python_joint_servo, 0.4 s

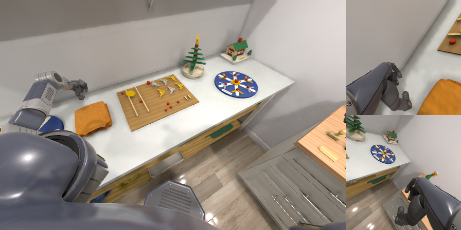R joints 83 98 -34 120 94 -115 56, 334 -320 353, 0 0 -100, 94 -34 0, 26, tips 17 19 107, 16 75 107, 6 44 74, -10 40 66, -21 39 60. L joints 81 75 -76 47 74 -51 -16, 472 709 71, -1 11 -99, -92 -39 -4, 26, tips 17 -19 107, 16 -75 108, 6 -44 74, -10 -40 66, -21 -39 60. Torso joints 582. Base. Head 16 53. Camera 103 21 585, 58 17 -80, 28 -96 0
right.servo_j([1.442, 1.714, -0.589, 2.096, 1.635, -2.004, 0.980])
right.gripper.move(0.026)
right.move_thumb(0.017, 0.019, 0.107)
right.move_index(0.016, 0.075, 0.107)
right.move_middle(0.006, 0.044, 0.074)
right.move_ring(-0.010, 0.040, 0.066)
right.move_little(-0.021, 0.039, 0.060)
left.servo_j([1.413, 1.304, -1.318, 0.827, 1.288, -0.884, -0.285])
left.gripper.move(0.026)
left.move_thumb(0.017, -0.019, 0.107)
left.move_index(0.016, -0.075, 0.108)
left.move_middle(0.006, -0.044, 0.074)
left.move_ring(-0.010, -0.040, 0.066)
left.move_little(-0.021, -0.039, 0.060)
torso.move(0.582)
base.move(0.000, 0.000, 0.000)
head.move(0.280, 0.926)

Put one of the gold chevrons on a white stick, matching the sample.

right.servo_j([1.443, 1.714, -0.588, 2.096, 1.636, -2.004, 0.981])
right.move_thumb(0.016, 0.019, 0.107)
right.move_index(0.016, 0.075, 0.108)
right.move_ring(-0.010, 0.040, 0.065)
left.servo_j([1.228, 1.330, -1.232, 0.642, 1.419, -0.955, -0.643])
left.move_thumb(0.016, -0.018, 0.106)
left.move_ring(-0.010, -0.040, 0.065)
left.move_little(-0.021, -0.039, 0.059)
head.move(0.282, 0.926)
